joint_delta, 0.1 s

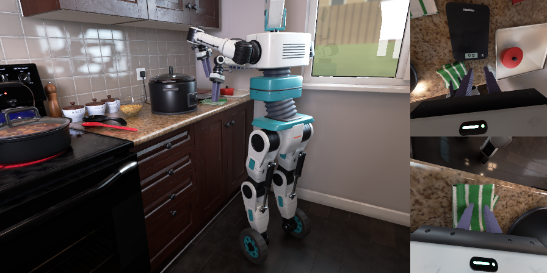R joints 75 -6 -77 70 80 -87 46, 429 144 933, -9 22 -97, -45 86 24, 32. L joints 110 21 -104 63 120 -83 -115, 570 92 1087, 0 -23 -97, 42 -88 21, 32. Torso joints 402. Base. Camera -963 1103 1226, 81 -51 -31, -54 -84 -3

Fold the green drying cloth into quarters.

R495494499500498504510501 L500500500499500500499500 B500500500
